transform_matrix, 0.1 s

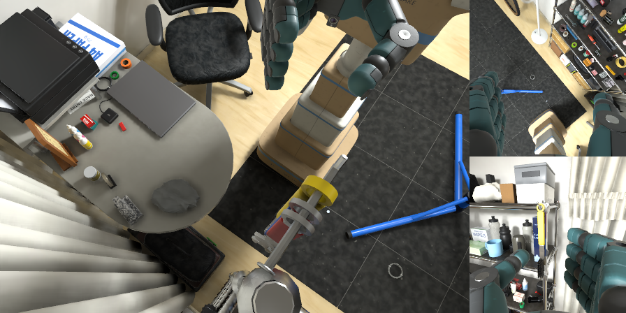R 718 33 1057, 96 28 0, 28 -96 0, 64, tips 0 -46 180, 43 43 184, 14 43 184, -14 43 184, -43 43 184. L 367 602 887, 29 30 -91, 80 -60 6, 156, tips 0 97 180, 43 -93 183, 14 -93 183, -14 -93 183, -43 -93 183. Camera 948 82 1350, -28 -19 -94, -60 80 2
right matrix: 0.003 0.280 0.960 0.718 -0.002 -0.960 0.280 0.033 1.000 -0.003 -0.002 1.057; gripper: 0.064; thumb: 0.000 -0.046 0.180; index: 0.043 0.043 0.184; middle: 0.014 0.043 0.184; ring: -0.014 0.043 0.184; little: -0.043 0.043 0.184
left matrix: 0.531 0.798 0.286 0.367 0.743 -0.601 0.295 0.602 0.407 0.056 -0.912 0.887; gripper: 0.156; thumb: 0.000 0.097 0.180; index: 0.043 -0.093 0.183; middle: 0.014 -0.093 0.183; ring: -0.014 -0.093 0.183; little: -0.043 -0.093 0.183

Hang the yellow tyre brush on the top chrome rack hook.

right matrix: 0.008 0.281 0.960 0.715 0.002 -0.960 0.281 0.030 1.000 -0.001 -0.008 1.057; gripper: 0.065; thumb: 0.000 -0.047 0.180; index: 0.043 0.044 0.184; middle: 0.014 0.044 0.184; ring: -0.014 0.044 0.184; little: -0.043 0.044 0.184
left matrix: 0.530 0.798 0.287 0.368 0.743 -0.600 0.296 0.602 0.409 0.056 -0.911 0.887
